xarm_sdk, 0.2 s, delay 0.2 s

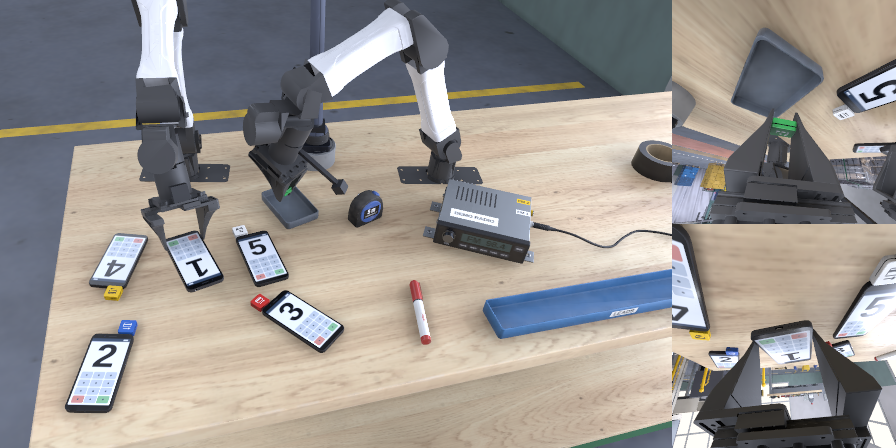R 345 -256 58, 44 20 -87, -44 90 -2, 67. L 208 -71 58, -26 -32 -91, 78 -63 -1, 25. Camera 1097 -57 765, -74 8 -66, 6 100 6
right.set_servo_cartesian([345.4, -256.4, 58.1, -178.8, 29.1, -153.2])
right.set_gripper_position(762)
left.set_servo_cartesian([208.1, -70.8, 57.7, -179.5, 24.2, 51.5])
left.set_gripper_position(284)

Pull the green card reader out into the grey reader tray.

right.set_servo_cartesian([354.2, -253.7, 43.0, -179.9, 31.6, -158.6])
right.set_gripper_position(648)
left.set_servo_cartesian([182.6, -73.8, 42.4, -179.3, 24.9, 47.7])
left.set_gripper_position(171)
